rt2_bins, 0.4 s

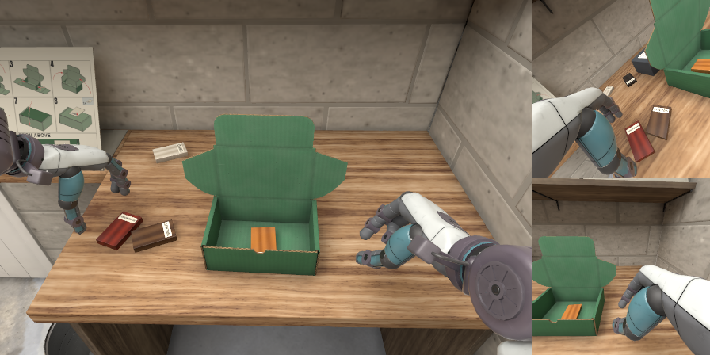R 611 -231 943, 17 53 -83, 99 -8 15, 11, tips 21 36 153, 23 80 155, 9 54 93. L 615 274 903, -1 0 -100, -99 12 1, 92, tips 21 -2 153, 30 -115 155, 6 -115 154. Base. Camera 236 -166 1379, 73 20 -65, 25 -97 -1

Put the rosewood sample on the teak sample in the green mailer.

0 128 128 128 128 128 128 232 128 128 128 128 128 128 128 128 128 129 129 127 128 128 129 41 128 129 128 128 128 128 128 128 128 128 128 128
